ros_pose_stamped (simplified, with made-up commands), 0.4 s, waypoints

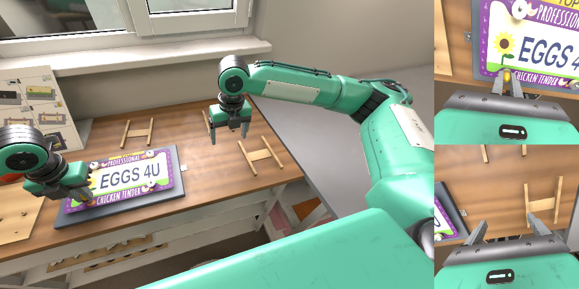R 500 -167 117, 0 0 -100, 0 -100 0, 92. L 443 274 63, 1 0 -100, 0 -100 0, 15. Base. Head -16 48. Camera 131 -21 524, 64 -19 -75, -28 -96 0
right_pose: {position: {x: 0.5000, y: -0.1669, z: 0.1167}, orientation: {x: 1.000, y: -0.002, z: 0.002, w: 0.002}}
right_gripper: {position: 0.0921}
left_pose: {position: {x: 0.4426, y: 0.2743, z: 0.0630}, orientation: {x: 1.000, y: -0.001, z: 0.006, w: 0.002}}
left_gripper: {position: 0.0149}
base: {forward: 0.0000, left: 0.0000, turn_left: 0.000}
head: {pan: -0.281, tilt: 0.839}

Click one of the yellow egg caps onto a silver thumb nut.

right_pose: {position: {x: 0.4994, y: -0.1671, z: 0.1168}, orientation: {x: 1.000, y: -0.002, z: 0.002, w: 0.002}}
left_pose: {position: {x: 0.4410, y: 0.2743, z: 0.0662}, orientation: {x: 1.000, y: -0.001, z: 0.005, w: 0.002}}
left_gripper: {position: 0.0269}
base: {forward: -0.0002, left: 0.0001, turn_left: 0.001}
head: {pan: -0.282, tilt: 0.838}
